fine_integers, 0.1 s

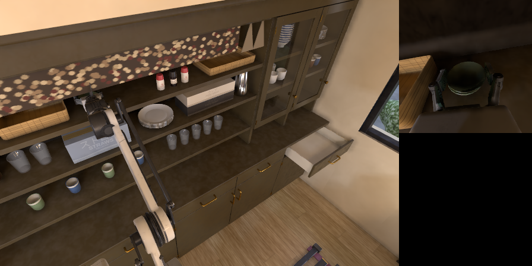R 836 622 1666, 77 59 -25, 61 -79 0, 89. Base. Camera -74 18 2272, 75 6 -66, 8 -100 1
83566,62153,166648,-20928,-7122,-16295,8878,0,0,0

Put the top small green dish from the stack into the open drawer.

83333,61936,167389,-20469,-6959,-16728,8143,-4,0,1
